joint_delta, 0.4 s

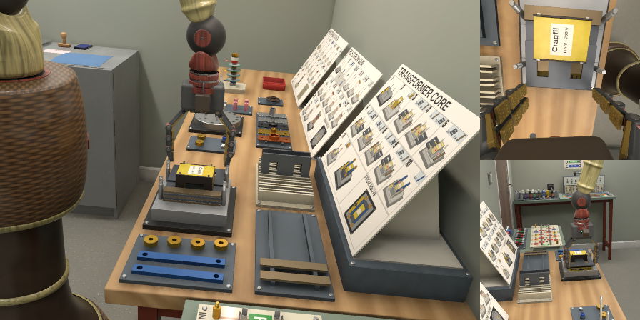R joints 34 30 14 117 -4 19 78, 423 -270 74, -1 -2 -100, -95 32 1, 114. Torso joints 303. Base. Camera 113 -1156 498, 39 83 -41, 92 -39 9

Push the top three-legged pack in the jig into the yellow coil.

R495513507493538488466485 B500500500
